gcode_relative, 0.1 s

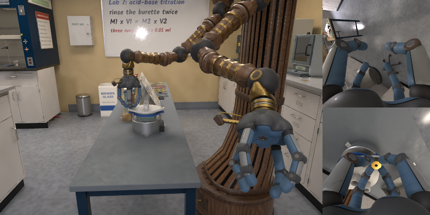R 747 123 159, -1 0 -100, -3 -100 0, 23, tips 0 -21 178, 21 1 177, -1 22 178, -22 -1 178. L 440 1034 218, 30 68 -67, 54 -70 -46, 70, tips 0 45 179, 45 0 179, 0 -45 179, -45 0 179. Base. Camera 707 1437 522, -11 -95 -28, -99 11 -1

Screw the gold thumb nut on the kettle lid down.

T1 G91 G1 X-0.2 Y-0.4 Z-0.1 A-0.2 B-0.1 C-11.2 S8.6
T1 M100 (thumb) 0.0 -4.8 2.6
T1 M100 (index) 6.3 -0.1 3.6
T1 M100 (middle) -0.2 7.2 4.1
T1 M100 (ring) -8.1 -0.7 4.6
